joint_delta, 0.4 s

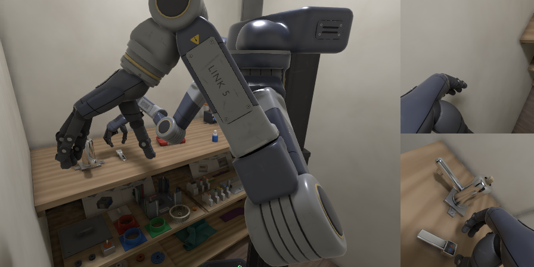R joints -10 42 63 84 -2 -89 -82, 532 -369 73, 7 -15 -99, 89 45 0, 39, tips 15 20 124, 24 74 126, 7 74 125, -10 42 58, -22 41 53. L joints -101 -66 141 125 74 -112 23, 361 336 326, 0 0 -100, -100 0 0, 96, tips 15 12 123, 21 -106 124, 4 -106 125, -13 -107 122, -28 -104 102. Torso joints 656. Base. Camera 263 684 480, -12 -94 -33, -99 12 1

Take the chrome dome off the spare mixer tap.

R481632449513372436669535t500483500i500518499m500518500r500499505l501498506 B500500500
